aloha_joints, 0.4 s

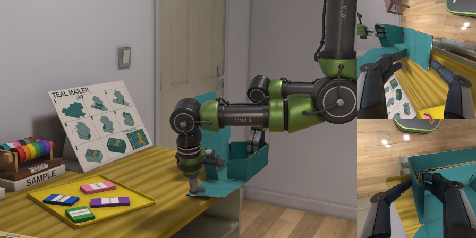R joints -14 -4 93 -27 -89 -82, 440 -154 47, 2 23 -97, -13 97 22, 19, tips 0 -17 142, 12 19 144, -12 19 145. L joints 26 -9 96 13 -89 -107, 397 227 79, 15 -78 -61, -8 60 -79, 60, tips 0 39 146, 12 -38 147, -12 -38 147. Torso joints 801. Base. Camera -248 1217 478, 59 -78 -20, -80 -60 1
[0.448, -0.158, 1.678, 0.221, -1.549, -1.862, 0.47, 0.000, 0.039, 0.146, 0.012, -0.038, 0.147, -0.012, -0.038, 0.147, -0.238, -0.067, 1.616, -0.475, -1.554, -1.437, 0.15, 0.000, -0.017, 0.142, 0.012, 0.019, 0.144, -0.012, 0.019, 0.145, 0.801, 0.000, 0.000, 0.000]

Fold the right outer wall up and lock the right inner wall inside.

[0.448, -0.158, 1.677, 0.221, -1.548, -1.862, 0.47, 0.000, 0.039, 0.146, 0.012, -0.038, 0.147, -0.012, -0.038, 0.147, -0.121, -0.068, 1.784, -0.262, -1.639, -1.609, 0.00, 0.000, 0.004, 0.133, 0.012, 0.002, 0.139, -0.012, 0.002, 0.139, 0.801, 0.000, 0.000, 0.000]
